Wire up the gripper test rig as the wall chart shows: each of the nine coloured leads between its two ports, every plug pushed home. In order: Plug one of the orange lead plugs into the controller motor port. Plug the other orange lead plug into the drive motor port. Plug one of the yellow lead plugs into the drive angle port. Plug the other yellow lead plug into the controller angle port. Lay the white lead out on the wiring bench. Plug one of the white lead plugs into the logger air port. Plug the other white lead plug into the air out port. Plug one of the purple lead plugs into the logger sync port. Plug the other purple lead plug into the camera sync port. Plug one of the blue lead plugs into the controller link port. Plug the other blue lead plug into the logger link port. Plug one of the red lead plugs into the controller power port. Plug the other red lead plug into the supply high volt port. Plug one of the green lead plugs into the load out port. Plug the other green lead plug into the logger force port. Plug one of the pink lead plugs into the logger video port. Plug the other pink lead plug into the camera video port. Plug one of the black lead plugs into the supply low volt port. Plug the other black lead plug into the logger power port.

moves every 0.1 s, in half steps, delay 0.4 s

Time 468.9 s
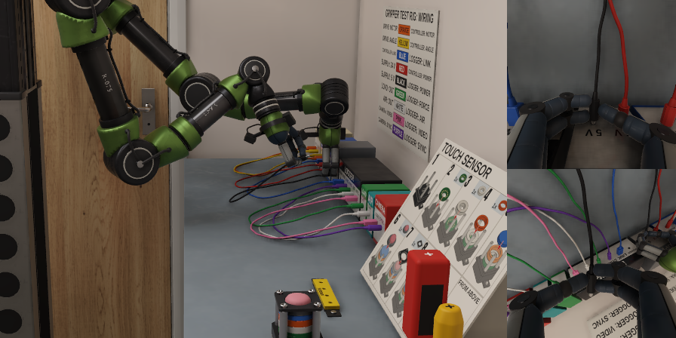C514 R529601677554579529505462592006t500488628i512511630m488510630e433593641 L551623732500600500499500600009t500517629i512492631m488491631e466568728

hold
hold
hold
L502498500
L506498501
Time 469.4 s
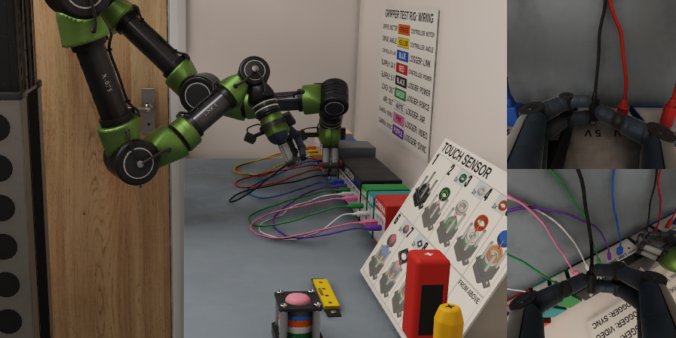C514 R529601677554579529505462592006t500488628i512511630m488510630e433593641 L551624732500600500498500600004t500513626i512491631m488492630e466568728

L510498501
L516496504
L520496504
L522496502
hold
hold
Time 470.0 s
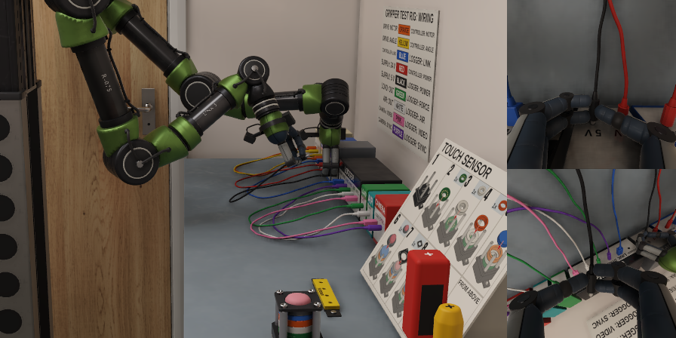C514 R528601677554579529505462592006t500488628i512511630m488510630e433593641 L551624732499600500498500600004t500513626i512491631m488492630e466567728

hold
hold
L508498501t500494497i500506496m500505497
L504498498500500500500t500499500i500501500m500501500
L502498498t500502500i500498500m500499500
Lt500503500i500497500m500497500
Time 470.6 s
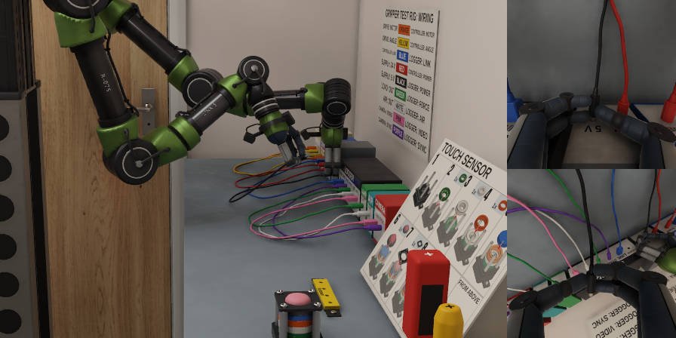C514 R528601677554579529505462592006t500488628i512511630m488510630e433593641 L552623733499600500498500600004t500513626i512492631m488492630e468565728

L500498498504500498500t500504500i500496500m500496500
L496498498511502493500t500506501i500491499m500490500
L494500495519504488500t500508503m500489501
L490500497524506482500t500504503i500495500m500489501
L488504499528506481500t500500502i500498500
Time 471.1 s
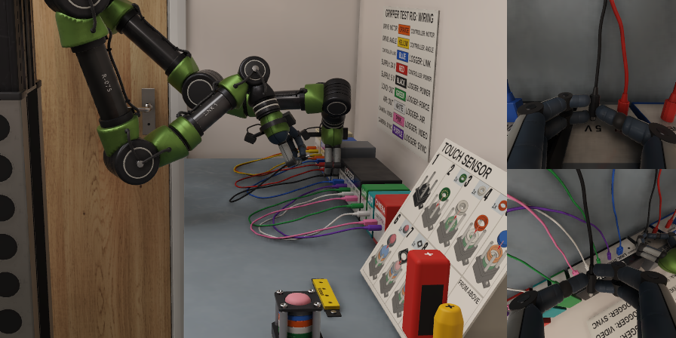C514 R529601678554579529505462592006t500488628i512511630m488510630e433593642 L552623733500600501499499600008t500515626i512490631m488491630e467566728

L488506503528506481500m500498500
L489506505526506483500t500498500m500502500
L493504505520504486500m500503500
Lm500503500
hold
